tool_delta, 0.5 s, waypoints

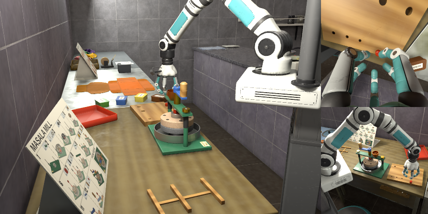R 33 413 1600, 0 100 0, 30 0 95, 45, tips 0 -31 146, 29 -9 147, 18 25 147, -18 25 146, -29 -9 146. Base. Camera 1375, 0 30 95, 100 1 0

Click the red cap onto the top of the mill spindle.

R507517546500500500501t500500500i500499500m500500500r499501500l500500500 B500500500
